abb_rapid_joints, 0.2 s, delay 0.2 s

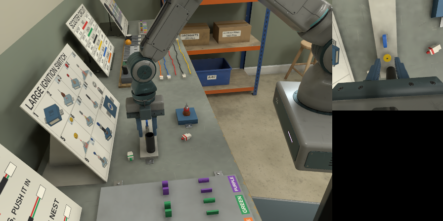R joints 2 47 18 98 -22 38 -77, 585 99 48, 0 0 -100, -97 -25 0, 33. Torso joints 564. Base. Camera 404 759 567, 15 -83 -54, -99 -15 -4
MoveAbsJ [2.1,47.2,17.7,98.2,-21.6,38.1,-76.7], vmax, fine, tool0;
g_MoveTo 32.9;
Set_torso [563.8];
Set_base [0.0,0.0,0.0];

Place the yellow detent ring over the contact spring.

MoveAbsJ [1.8,48.6,17.1,98.2,-22.1,36.6,-76.4], vmax, fine, tool0;
